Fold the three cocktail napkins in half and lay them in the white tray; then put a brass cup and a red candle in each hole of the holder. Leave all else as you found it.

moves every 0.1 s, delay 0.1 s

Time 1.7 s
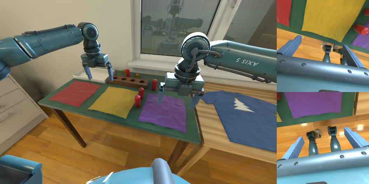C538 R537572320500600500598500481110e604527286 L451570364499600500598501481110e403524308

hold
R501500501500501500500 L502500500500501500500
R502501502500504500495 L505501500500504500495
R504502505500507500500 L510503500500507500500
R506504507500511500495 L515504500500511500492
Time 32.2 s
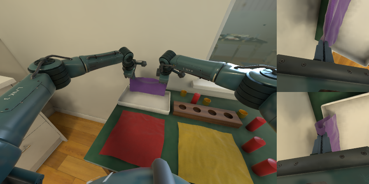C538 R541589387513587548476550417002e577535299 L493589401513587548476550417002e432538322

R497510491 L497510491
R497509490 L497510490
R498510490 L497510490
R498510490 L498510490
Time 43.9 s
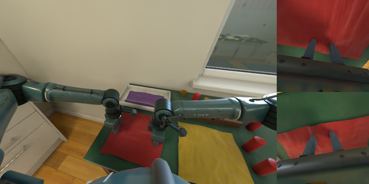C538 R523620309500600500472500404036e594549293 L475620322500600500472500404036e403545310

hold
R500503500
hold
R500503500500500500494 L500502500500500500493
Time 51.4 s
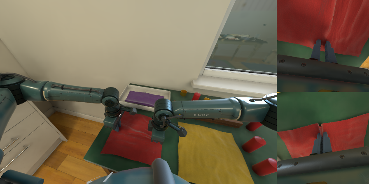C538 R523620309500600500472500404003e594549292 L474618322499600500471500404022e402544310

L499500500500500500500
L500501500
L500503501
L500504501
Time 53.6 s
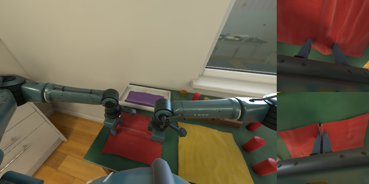C538 R523620309500600500472500404003e594549293 L474620322499600500471500404054e402546310

hold
hold
L499503498500500500495
L499504498
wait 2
L500504500500500499494
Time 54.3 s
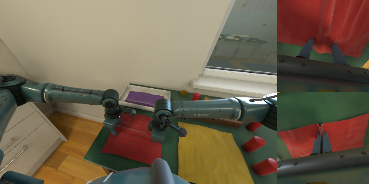C538 R523620309500600500472500404003e594549293 L474620322499600500471500404049e402546310

hold
L500504501500500500495
hold
L500503501500500500494
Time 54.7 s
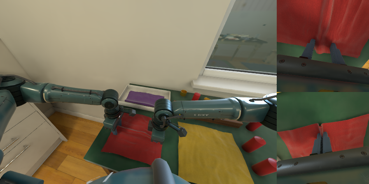C538 R523620309500600500472500404003e594549293 L474620322500600500471500404040e402546310

hold
L499504500500500500494
hold
L499504500500500500495
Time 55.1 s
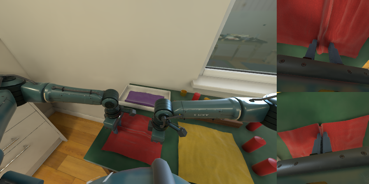C538 R523620309500600500472500404003e594549293 L474620322499600500471500404030e402546310

hold
L500504501500500500494
hold
L500504501500500500494
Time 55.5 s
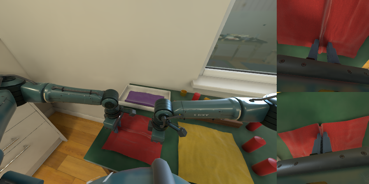C538 R523620309500600500472500404003e594549293 L474620322499600500471500404021e402546310

hold
L499503500500500500494
hold
L499504500500500500494
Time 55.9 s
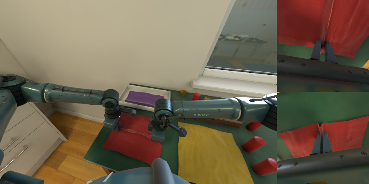C538 R523620309500600500472500404003e594549293 L474620322499600500471500404011e402546310

L499504500500500500494
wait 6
L499505498
hold
L499504498
hold
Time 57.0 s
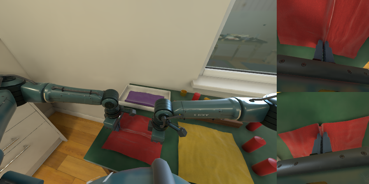C538 R523620309500600500472500404003e594549293 L474620322500600501471501404004e402546310

hold
hold
hold
hold
L499505498
hold
L499504498
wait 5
L499505498
hold
L499504498
hold
hold
hold
hold
L499505498
hold
L499504498
hold
hold
hold
hold
L499505498
hold
L499504498
hold
hold
hold
hold
L499505498
hold
L499504498
hold
hold
hold
L499505498
hold
L499504498
hold
hold
R501500501 L499501498
R501496501500501500500 L500498498499499500500
R500490501500501500495 L500492498
R499485500 L501485498499500499500
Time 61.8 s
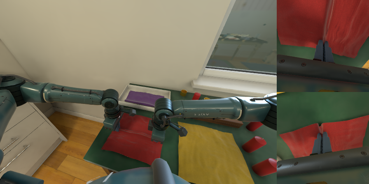C538 R523619309500600500471500404002e594549292 L474620322499600500472500404002e402546309

R500480500 L501479499499500499500
R500478501 L501477499
R500476501 L500476500
R500476501 L500476501
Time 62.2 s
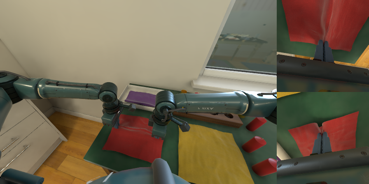C538 R523610309500600500471500404002e595543292 L474610321500600499472499404002e401542309

R500476501 L500476501
R500477501 L501476501
R500476502 L501476501
R501476502 L500477502
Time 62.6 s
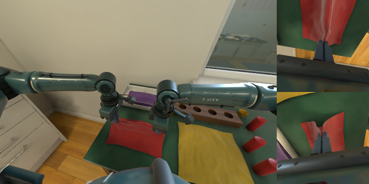C538 R523601310500600500471500404002e595540292 L474601322500600499472500404002e400539308

R501476502 L500477502e500487499
R501477501 L500476501e501485499
R500476501 L501476501
R500476501 L500476502
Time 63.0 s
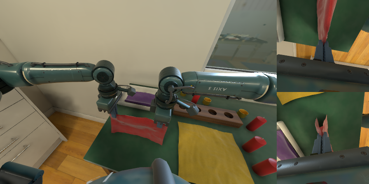C538 R523589311500600500471500404002e596533292 L474589322500600499472499404002e400532308

R500476502 L500476502
R500477502 L500477501
R500479501 L501479501
R500483501 L500482501
